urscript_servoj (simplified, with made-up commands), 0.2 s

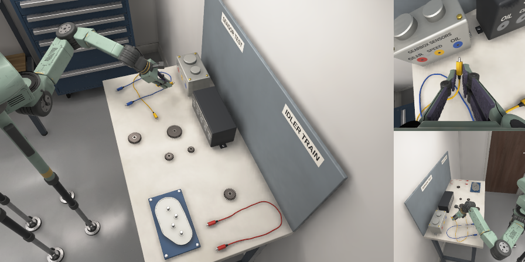R joints -37 98 76 119 108 79 -37, 735 -226 74, 54 -25 -80, -67 -70 -24, 13. Torso joints 597. Base. Camera 101 -1002 1073, 44 39 -81, 70 -71 4
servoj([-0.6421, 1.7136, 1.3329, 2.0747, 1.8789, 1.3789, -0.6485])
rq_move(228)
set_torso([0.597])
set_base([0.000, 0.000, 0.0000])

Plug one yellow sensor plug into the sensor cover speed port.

servoj([-0.6683, 1.6890, 1.3312, 2.0631, 1.9015, 1.3900, -0.7756])
rq_move(255)
